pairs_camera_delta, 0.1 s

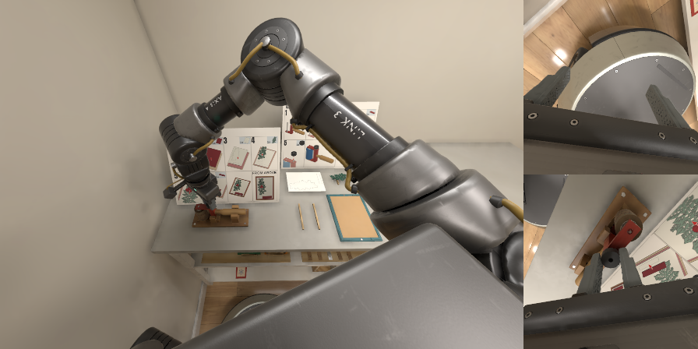R -179 99 597, 0 66 75, -77 -48 42, 25. L -256 789 727, 17 49 85, 70 -67 25, 110. Head -22 49. Camera 1445, 0 -66 -75

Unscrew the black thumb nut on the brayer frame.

R: position x=+1 y=+0 z=+0 rotation rx=+0.0 ry=-12.2 rz=-13.9 grip=+15 | L: position x=+0 y=+0 z=+0 rotation rx=+0.0 ry=-0.1 rz=+0.0
